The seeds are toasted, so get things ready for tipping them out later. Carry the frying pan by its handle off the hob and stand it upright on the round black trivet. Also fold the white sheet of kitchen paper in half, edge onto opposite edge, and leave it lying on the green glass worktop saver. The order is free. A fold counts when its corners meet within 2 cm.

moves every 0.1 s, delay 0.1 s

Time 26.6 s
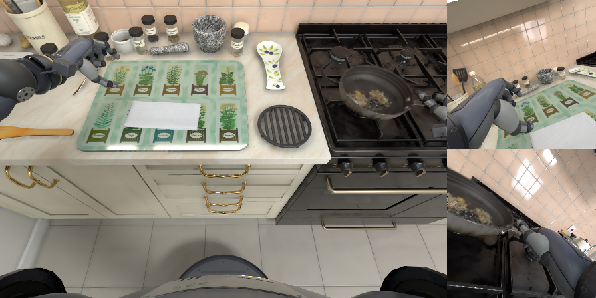C558 R650627355512589544523454586000t564596580i523564593m505565599r488560593l468569591e637571237 L433594368538583540498544410040t515491625i515416625m506457575r490459566l478461560e370576261

Ri500502503m500493489r500494489
Rm500493489r500494489
R500500500500500500500m500493488r500494489
Rm500493488r500494488
Ri500499499m500498497r501500500l501495496
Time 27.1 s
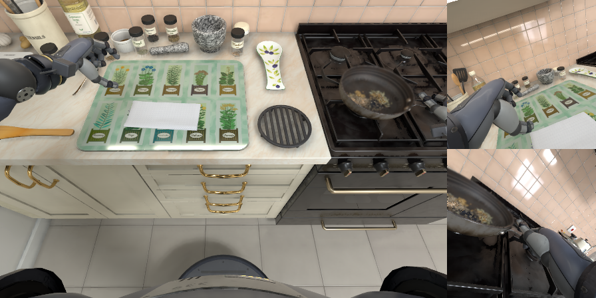C558 R650628355512589544523455586000t564596580i523564595m505553581r488549576l468569591e637571237 L433594368538583540498544410040t515491625i515416625m506457575r490459566l478461560e370576261

Rt499500500i500498498r501500500
Rt498501500i500497497m500500499r500500499l501495496
Ri500497497m500500498r499500499l501496498
Rt497502499i500497496r499500498l501496498
Ri500497496m500499497r500500498l501496498
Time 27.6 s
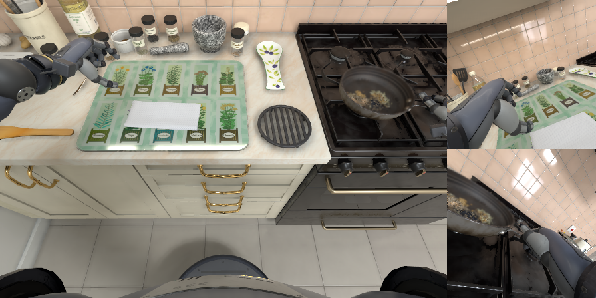C558 R650628355512589544523455586000t562597580i523560591m505551579r488548574l469562586e637571237 L433594368538583540498544410040t515491625i515416625m506457575r490459566l478461560e370576261

Ri500497496l500497498
Rt498501500m500499497
Rt498501500i500498497m500499497r500499498
Ri500498497m500499497l500499499
Rm500499497r500499498
